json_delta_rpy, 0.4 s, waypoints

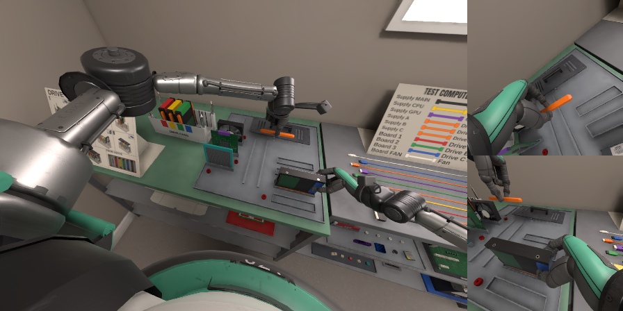R 434 -174 69, 0 62 -79, 100 2 1, 21, tips 16 29 124, 24 64 125, 7 65 125, -10 43 56, -22 42 51. L 554 -6 174, -1 0 -100, -100 -1 1, 1, tips 15 -35 124, 16 -57 125, 7 -45 63, -10 -42 56, -22 -41 51. Base. Head 17 49. Camera 87 22 563, 61 19 -77, 28 -96 -1

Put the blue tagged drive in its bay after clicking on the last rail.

{"right": {"position": {"x": -0.1, "y": -0.5, "z": -1.1}, "rotation": {"roll": -0.2, "pitch": 0.3, "yaw": -0.2}, "grip": 0.06, "thumb": {"thumb_x": 6.4, "thumb_y": 23.9, "thumb_z": -8.1}, "index": {"index_x": -1.9, "index_y": -11.0, "index_z": -3.3}, "middle": {"middle_x": -1.5, "middle_y": -10.7, "middle_z": -4.4}, "ring": {"ring_x": -0.2, "ring_y": -0.6, "ring_z": 0.4}, "little": {"little_x": 0.4, "little_y": 0.0, "little_z": 0.1}}, "left": {"position": {"x": -80.9, "y": -52.7, "z": -6.2}, "rotation": {"roll": -0.1, "pitch": 1.5, "yaw": -0.5}, "grip": 0.00, "thumb": {"thumb_x": 0.8, "thumb_y": -11.0, "thumb_z": -3.9}, "index": {"index_x": 0.9, "index_y": 9.9, "index_z": -3.2}, "middle": {"middle_x": 0.0, "middle_y": -0.1, "middle_z": -0.1}, "ring": {"ring_x": -0.5, "ring_y": -1.1, "ring_z": -0.6}, "little": {"little_x": 0.0, "little_y": -1.0, "little_z": -1.0}}, "base": {"forward": -0.1, "left": -0.1, "turn_left": 0.0}, "head": {"pan": 0.0, "tilt": -0.1}}
